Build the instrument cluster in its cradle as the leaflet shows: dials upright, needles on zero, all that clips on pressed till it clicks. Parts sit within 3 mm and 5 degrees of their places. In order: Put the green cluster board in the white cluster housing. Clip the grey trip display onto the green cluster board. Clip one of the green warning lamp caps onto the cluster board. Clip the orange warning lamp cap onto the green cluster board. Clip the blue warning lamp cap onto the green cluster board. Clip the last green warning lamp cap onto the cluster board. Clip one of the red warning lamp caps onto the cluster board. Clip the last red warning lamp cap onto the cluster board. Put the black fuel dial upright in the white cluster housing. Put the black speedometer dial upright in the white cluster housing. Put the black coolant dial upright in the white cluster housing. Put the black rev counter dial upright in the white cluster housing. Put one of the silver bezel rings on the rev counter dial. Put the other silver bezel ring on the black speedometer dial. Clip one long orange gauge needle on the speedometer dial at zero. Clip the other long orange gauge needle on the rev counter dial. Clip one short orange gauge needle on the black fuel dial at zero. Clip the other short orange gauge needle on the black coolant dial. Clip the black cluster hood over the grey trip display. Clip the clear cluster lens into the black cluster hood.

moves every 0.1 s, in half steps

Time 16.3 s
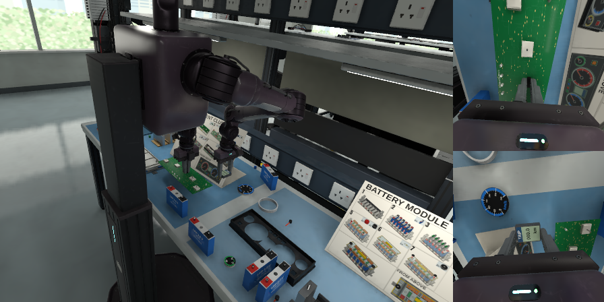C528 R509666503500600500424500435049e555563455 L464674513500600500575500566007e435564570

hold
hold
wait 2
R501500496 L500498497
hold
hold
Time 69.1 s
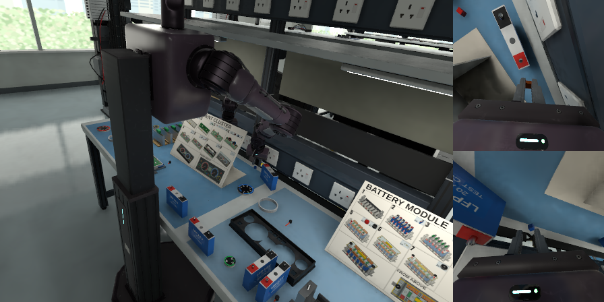C528 R554681555513591539405500532024e554579462 L509665593498599513598499520012e443566589

R493520515
R498522513
R503522509
R503520506
R501512501
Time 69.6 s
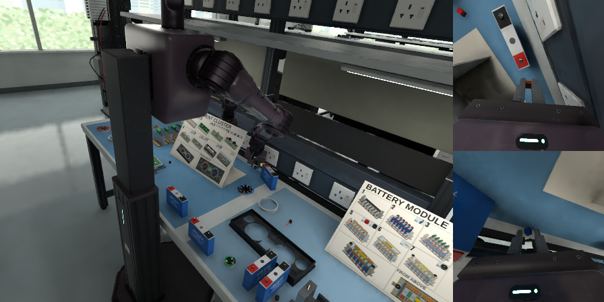C528 R554687559513591539405500532024e549582468 L509665594498599513598499520012e443566589

hold
hold
hold
R500498497500500500483
hold
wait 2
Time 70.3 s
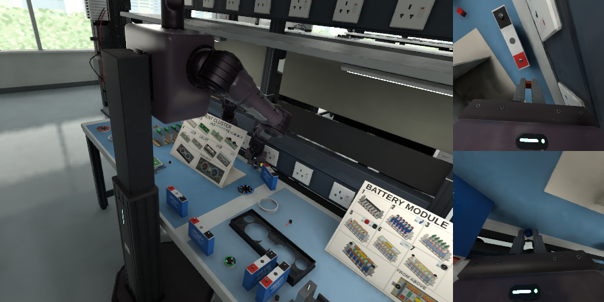C528 R554688559513591539405500532013e548583468 L509665594498599513598499520012e443566589

hold
hold
hold
hold
R496484493
R494472489e517486489
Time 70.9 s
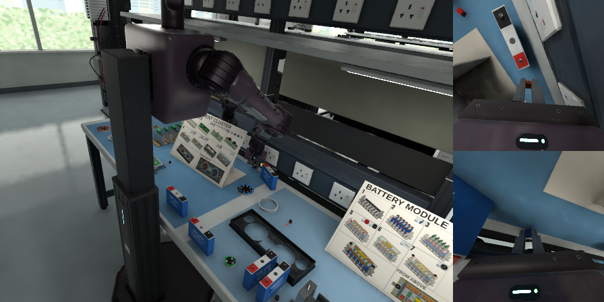C528 R553687559513591539405500532012e549582467 L509665594498599513598499520012e443566589

R499468482e523482483
R502468476501500501500e524484476
R507468470e523484469
R510468468e521484468
R510464470e521482470
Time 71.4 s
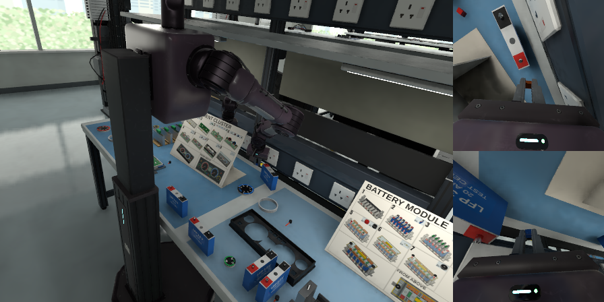C528 R555678552513591539405499533012e556577459 L509665594498599513598499520012e443566589

R509460475e520482475
R506458480e517482480
R503456480e516480482 L497496503500498500500
R500458469 L494482528500496500500
R496462453 L485470556500490500500
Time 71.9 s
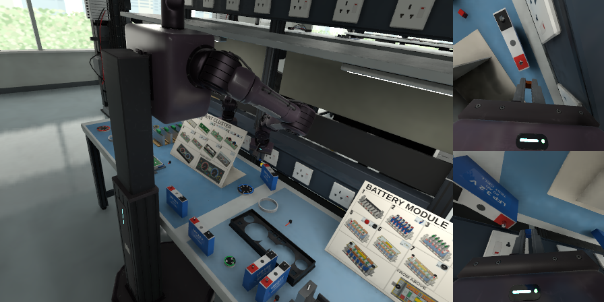C528 R556667546513591539405499533012e562572450 L509664596498599513598499522012e443565590

R489468441497496497500 L464472575500480500500
R481472435493488496500 L444482583500470500500
R465486428486476494500 L433490583500464500500
R451498422482466493500e509482475 L424496580500462500500
R444506415479460493500e507482482 L423498576500468500500
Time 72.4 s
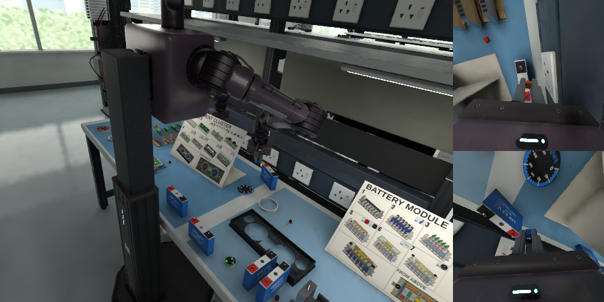C528 R549662527511594533401506516012e565567438 L494660618494599511588500548012e432562593

R443508410479456493500e504486484 L420498573501474501500
R440510410477454494500e503492489 L415498564503484500500
R439510409476452496500e503494494 L409498553501492499500
R439508409477452497500e501494496 L402498526
R440508410479452498500e500498494 L398498496
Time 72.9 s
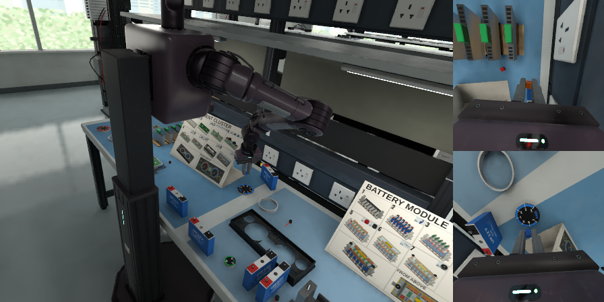C528 R533664503505599516405510470012e566564433 L470660634493599511580499560012e416558595

R441508412479454501500e500500497 L400498469
R444508415480456503500e500502500 L406496450
R454508427486462503500e499502501 L410498440
R467506446489472503500 L413498437
R483502472493486501500 L417498430
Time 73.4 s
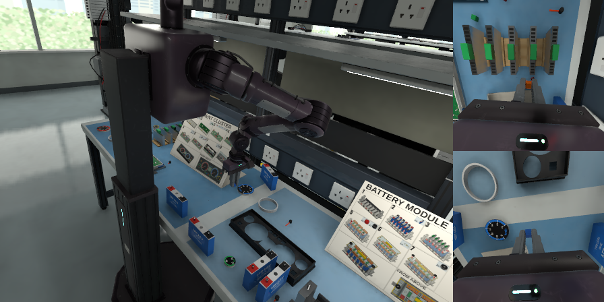C528 R519666483500600501423501436012e566564432 L444660622493599511580499560012e390551590

R493500490 L424500423
L438500415
L458500403
L485502397
L512506395
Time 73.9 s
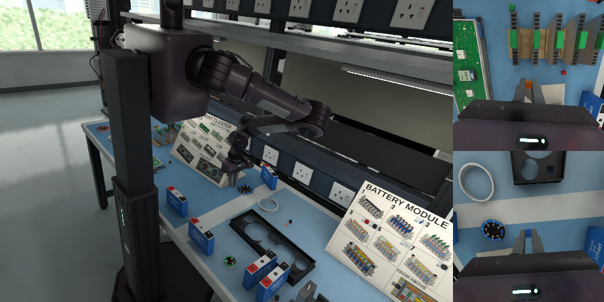C528 R518666481500600500424500434012e566564433 L430660597493599511580499560012e377544583

L532512398
R501500499 L545516403
L556512409497498500500e559548526
L566506413
L576500420497498497500
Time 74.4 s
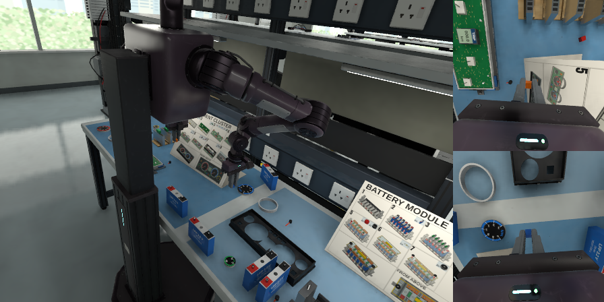C528 R518666482500600500424500435012e566564433 L443663572493599510580499560012e389554588

L578494423494498497500
L584486431493496496500
L590482440493494496500
L591480444493494496500e595536505
L588480447493494496500e595520505
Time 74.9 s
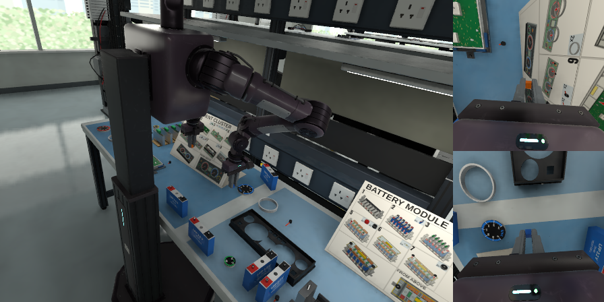C528 R519666481500600500424500435012e566564433 L467660554497600504577500564012e412567591

L571482455493496496500e586498505
L551486466496498496500e569482508
L527492482e540488503
Le513496502
hold
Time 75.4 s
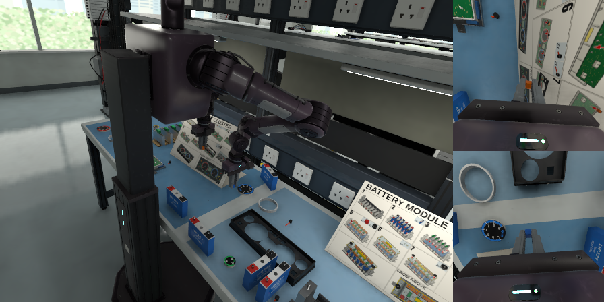C528 R519666481500600500424500435012e566564433 L480657546500600500576500565012e427566592

L497498500
hold
B498504500
B494511500
B490519500
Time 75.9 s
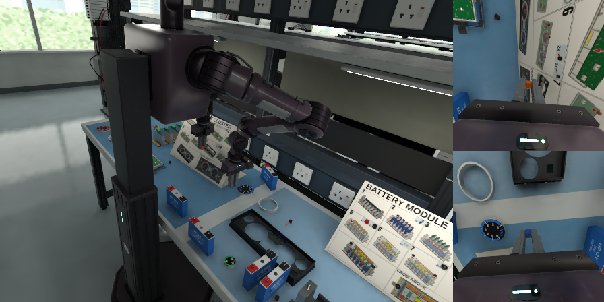C528 R518666482500600500424500435012e564564433 L479657547499600500576500565012e425566593

B487527500
B483534500
B480541500
B477546500
B475550500
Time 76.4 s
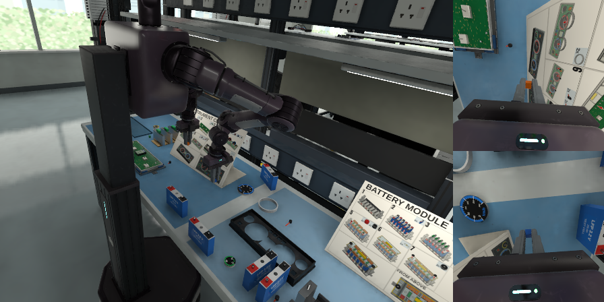C528 R496666491500600500424500435012e543564442 L457657556500600500576500565012e404566602

B473555500
B471558500
B470560500
B469561500
B469561500
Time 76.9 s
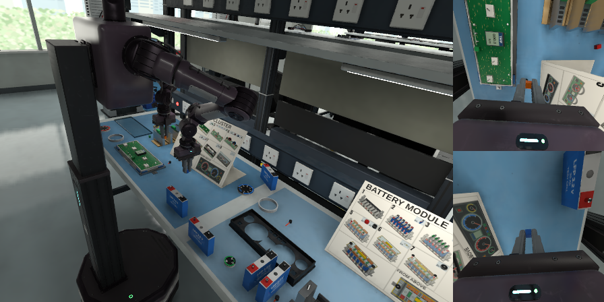C528 R463666504500600500424500435012e510564456 L424657569500600500576500565012e371566615

B470561500
B471559500
B472555500
B474551500
B477547500
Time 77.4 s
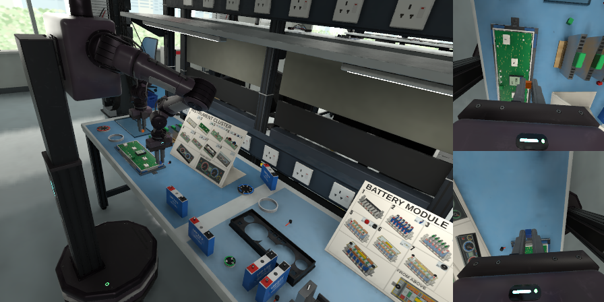C528 R429666518500600500424500435012e477564469 L390657583500600500576500565012e338566629

B480542500
B482535500
B486528499
B490521500
B493513500
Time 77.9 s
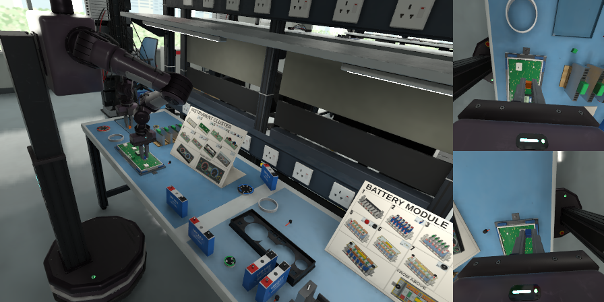C528 R411666526500600500424500435012e459564477 L372657591500600500576500565012e320566637

B497505500
hold
hold
hold
hold
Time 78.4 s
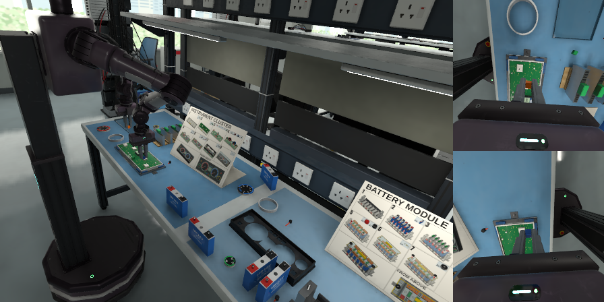C528 R410666526500600500424500435012e457564477 L371657591500600500576500565012e319566637

hold
R479504521506500506500 L501522504503500503500
R461512544513500510500 L507546510508500506500
R449516559517500514500 L510560513511500509500
R441516566520500517500 L510562513511500509500
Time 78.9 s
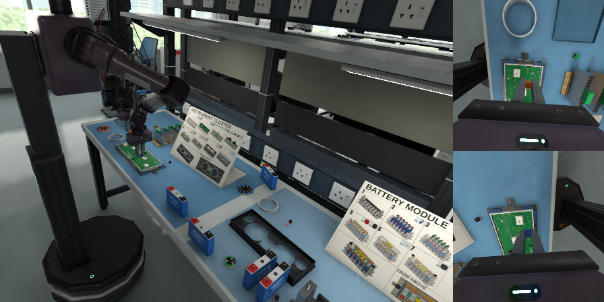C528 R402669534493599508424500435012e456568480 L372666593495600505576500565012e324570635

R437516570522498517500e488526523 L507552510510500507500
R436516569522498517500e487526524 L504538507507500504500
R437516565520500517500e484530521 L501520504
R443514562518500516500e483530520
R454510551515500513500e486522517
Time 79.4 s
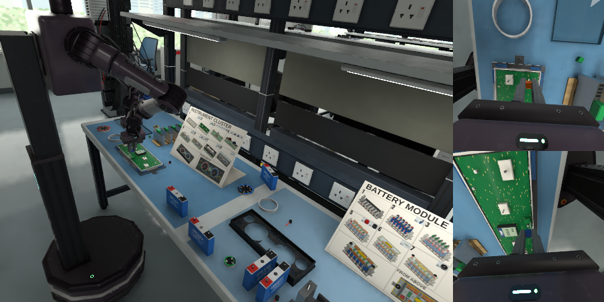C528 R387673551479595524425500434012e452576487 L374675595491599510576500565012e329574632

R466506536513500510500e490516513
R481504518508500506500
R494502503
hold
L499500499501500501500
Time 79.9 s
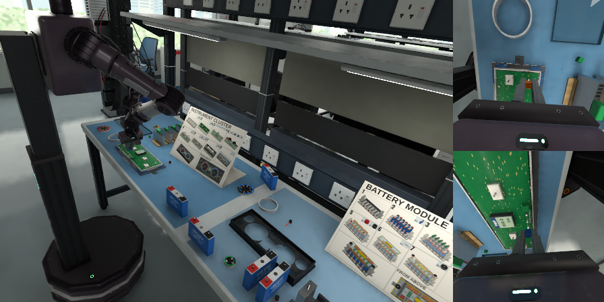C528 R381674558473591531425500434012e450579488 L374675595492599510576500565012e329574632

L499500499
hold
hold
hold
L501510499500498500500
L503522500
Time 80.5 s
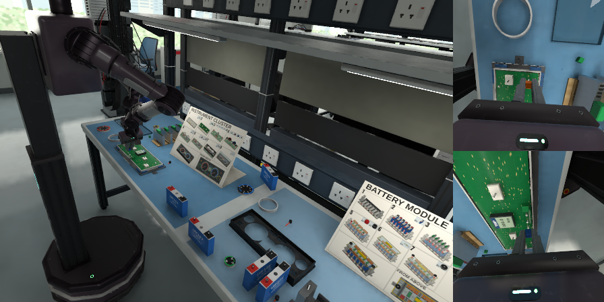C528 R381674558473591531425500434012e450579488 L374676595491599510575500566012e330575631

L501526499499498499500
L501524499
L499520499
L499518499
L499516499
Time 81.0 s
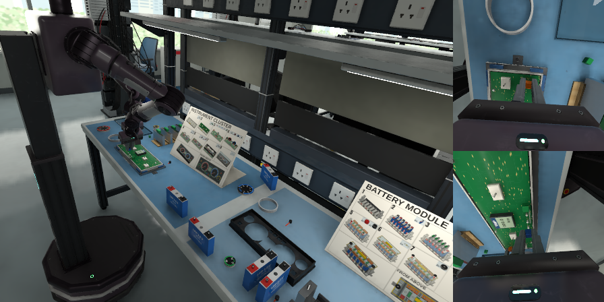C528 R381674558473591531425500434012e450579488 L374683595491599510575500566012e330577629

L499514499
L499512499
hold
L499502499500500500500
L499492499
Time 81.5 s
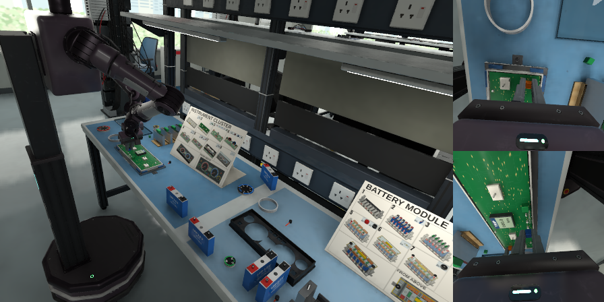C528 R381675558473591531425500434012e450579488 L374683595491599510575500566012e330578629

hold
L499494499
hold
hold
hold
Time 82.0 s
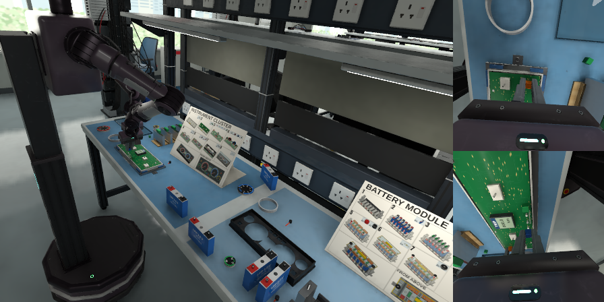C528 R381674558473591531425500434012e450579488 L374682595491599510575500566012e330578629

R500500500
hold
hold
L499500499
L499504499500500500510
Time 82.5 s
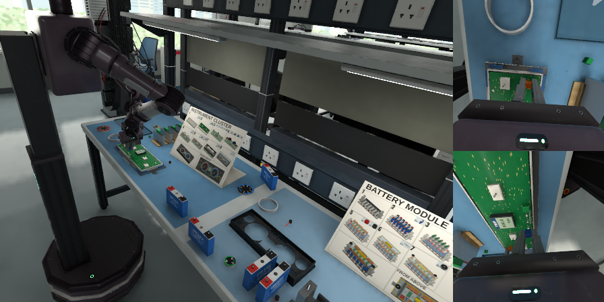C528 R381674558473591531425500434012e450579488 L374683595491599510575500566012e330578629

L499502499500500500508
hold
L499498499
hold
hold
L499494499
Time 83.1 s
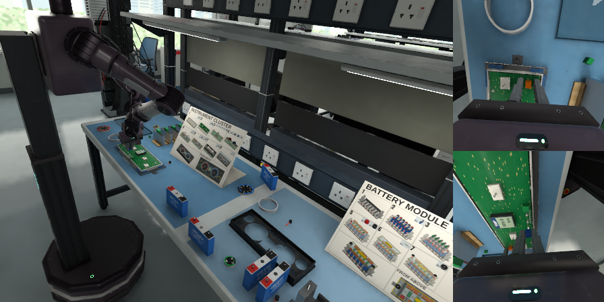C528 R381674558473591531425500434012e450579488 L374683595491599510575500566022e330578629

R501500499 L500470503500502500500e501482510
R504500501 L504444510499504499500e497468520
L517438534494510497500
L531450562492518497500
L539470582493520496500
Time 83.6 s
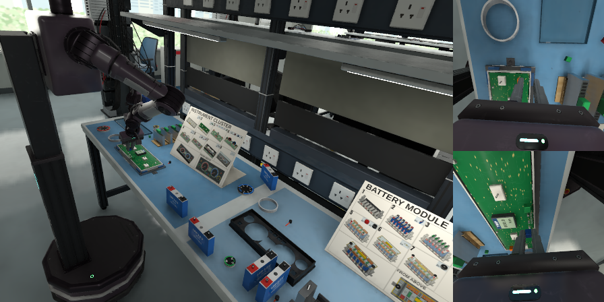C528 R382675559473591531425500434012e450579488 L377672601493599508579500562020e327569634

L539488585492520494503
L525498554494514497500
L508498517
hold
hold
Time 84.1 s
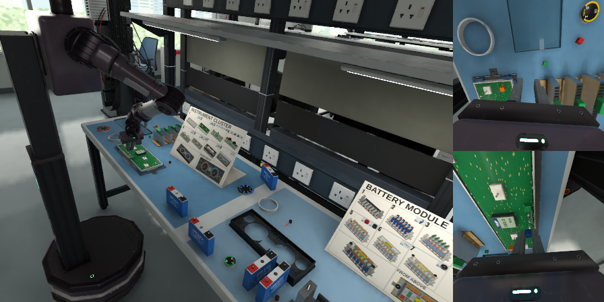C528 R382675559473591531425500434012e450579488 L384669615496600503586501552023e325566636

hold
hold
hold
hold
L500500497
hold
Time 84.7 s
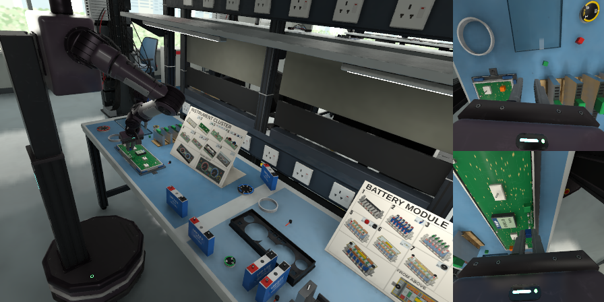C528 R382675559473591531425500434012e450579488 L384670615496600504585501552023e325566636

hold
hold
R499510496
R497522494500498500500
R497526494
R500526497
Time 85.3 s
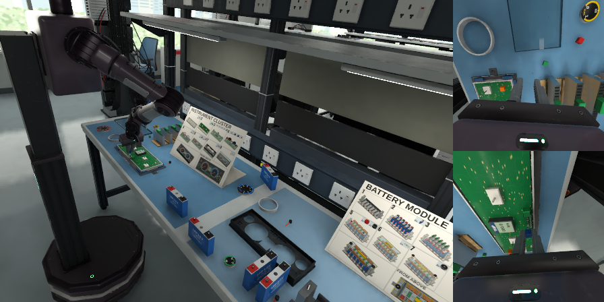C528 R382679558473591531425500433012e449580488 L384670615496600504585501552023e325566636

R499522499
R499518499
R499518499
R499516499
hold
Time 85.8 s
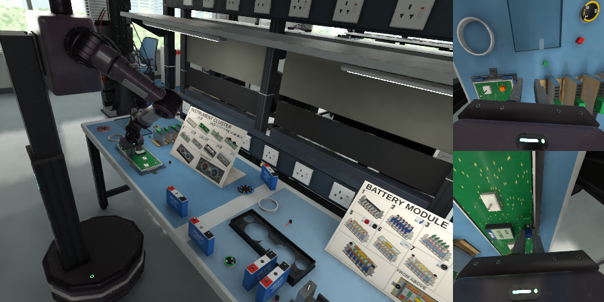C528 R382683558472591532426500433012e448582489 L384669615496600504585501552023e325566636

L499500499
R500502497
R500494497
R500492497
hold
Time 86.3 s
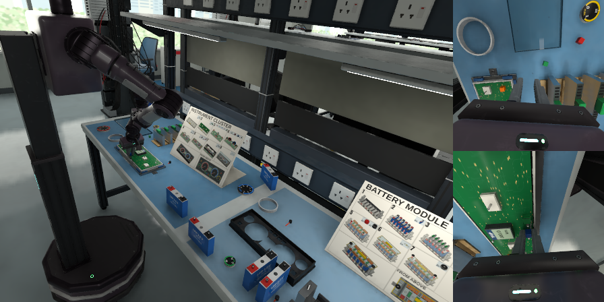C528 R382682558473591531425500433012e448582489 L384670615496600504585501552023e325566636

hold
R499498499
hold
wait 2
R499500499
R499502499500500500510
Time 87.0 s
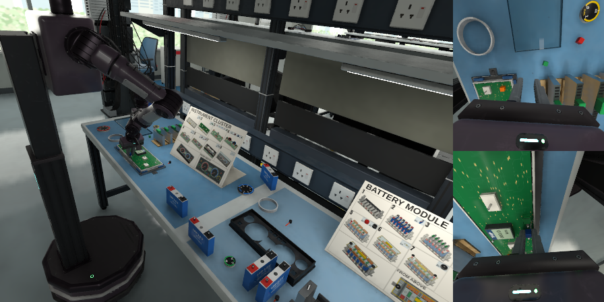C528 R382682558473591531425500433012e448582489 L384670615496600504585501552023e325566636

R500502497500500500508
hold
hold
R500496497 L500502500
R500474497494500494500e508486514 L507512516499504499500
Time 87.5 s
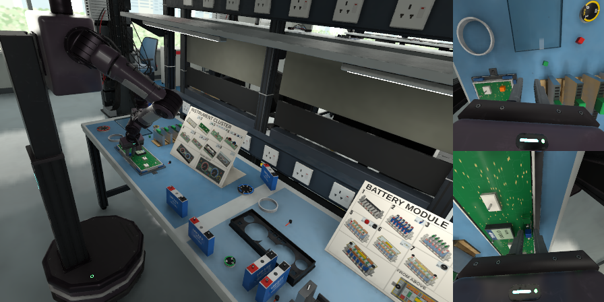C528 R382682558473591531425500433020e448582488 L384670615496600504585501552023e325566636

R501454496486500489500e508480531 L514522531497508497500
R504466493472500477500e491494568 L518528541496512496500
R506488489462500467500e467510603 L519530543496514496500
R507496493465500467500 L517526537497510497500
R506498494473500473500 L513518527497508497500
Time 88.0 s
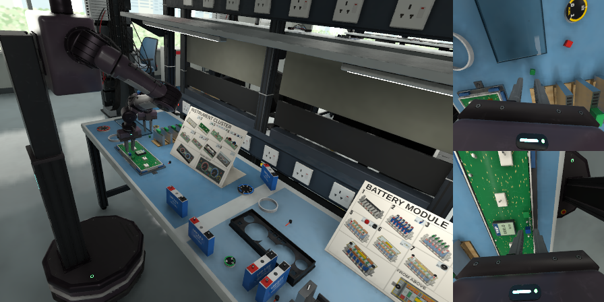C528 R383676556493599507425499433020e443582507 L389677626499600501590500543023e328567635

R504498493485500484500 L506510511
L503502500
R501500496499500499500
hold
hold
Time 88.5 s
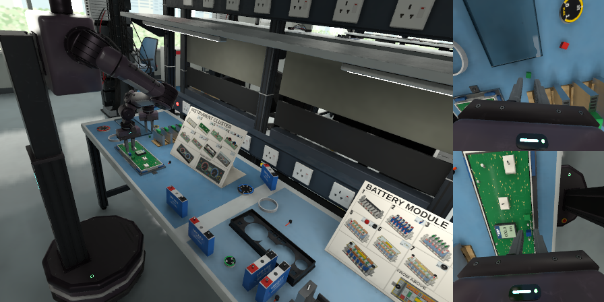C528 R384676556500600500425500433020e440583513 L390679627500600500591500541023e329568635

hold
hold
hold
hold
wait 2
R501500496 L500496497
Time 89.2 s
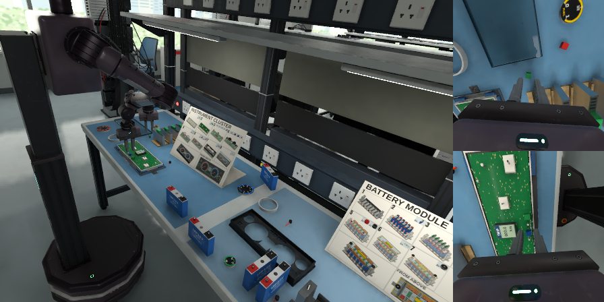C528 R384676556500600500425500433020e440583513 L390679627500600500591500541023e329568635

hold
hold
hold
L499522499500506500500
L499544499500512500500
L500546497
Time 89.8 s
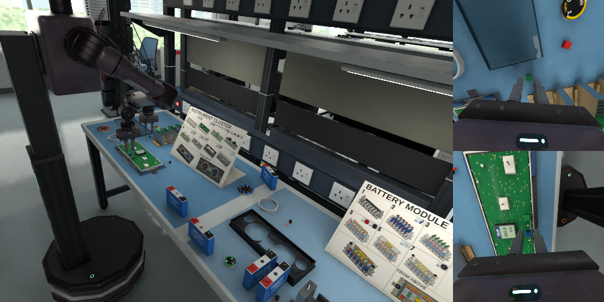C528 R384676556500600500425500433020e440583512 L390684627500600500593500537023e330570633

L500534497
L497518497
L499504499
R499498499
L500498497503500500477
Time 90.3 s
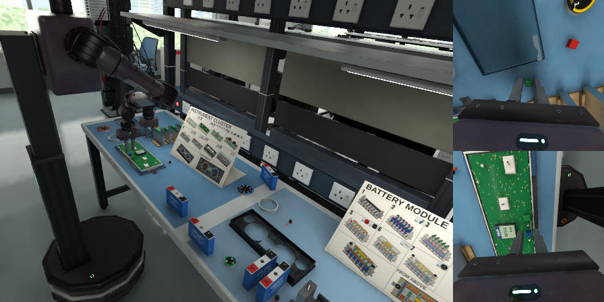C528 R384676556500600500425500433020e440583512 L390689627500600500593500536023e332573632

hold
L500498497
hold
hold
hold
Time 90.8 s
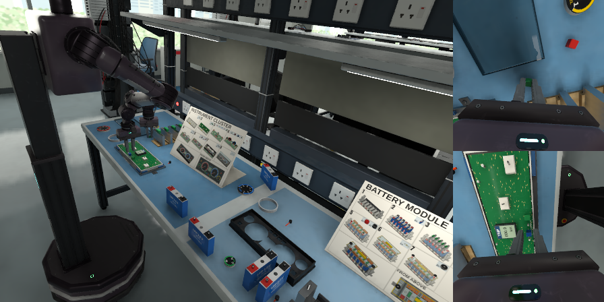C528 R384676556500600500425500433020e440583513 L390689627500600501593500536012e332573631

hold
hold
R523494472 L499468493
R547490445 L496440484500498500500e487470518
R563488430 L493426465500494500500e483466520
R569488421 L491428442499490501500
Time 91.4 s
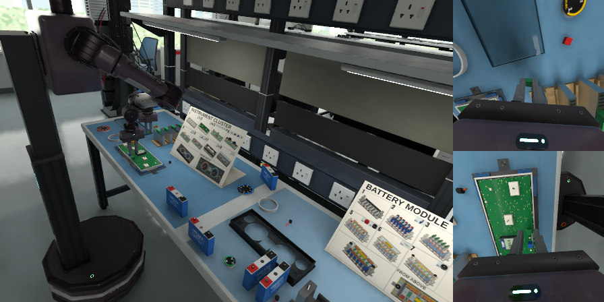C528 R393674546500600500425500433020e447579502 L389678624500600501592499538012e328567635

R571486419 L487442424499488501500
R570486420 L484462412500486500500
R567488423e528450405 L481480406500486500500
R566488427 L480490402499486501500
R556488440 L481496401499488501500
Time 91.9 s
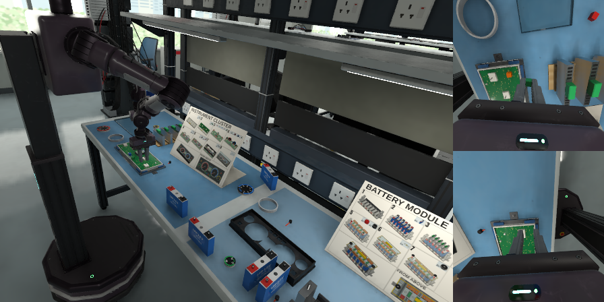C528 R412671525500600500425500433020e456566474 L385669600500600500587500550012e327569635

R541492454 L481498401500488500500
R520496475 L480502402500488500500e531528478
R506498492 L480506405500486500500e536530473
L481514409499486501500e534534469
L481520415497488500500
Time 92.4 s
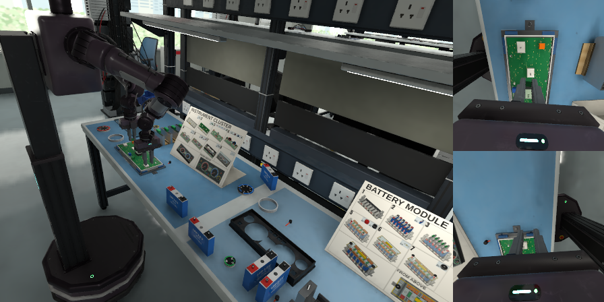C528 R418670518500600500425500433020e456562465 L380670573499600500580501560012e335578627

L485522431499488499500
L489520452500490500500
L492512474
L494504491
hold
